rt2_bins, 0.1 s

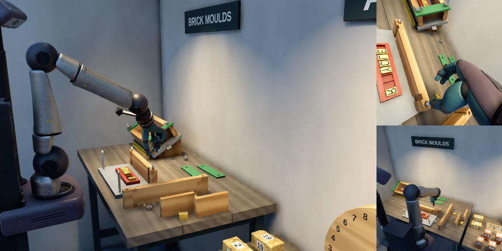R 448 58 157, -1 -1 -100, 79 62 -1, 39, tips 15 20 124, 24 74 125, 6 74 125, -10 41 66, -21 39 60. Base. Camera -68 -1269 575, 45 87 -22, 89 -46 -2

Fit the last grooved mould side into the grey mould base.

0 128 110 122 128 126 157 151 128 128 128 128 128 128 128 128 128 128 128 128 128 128 128 128 128 128
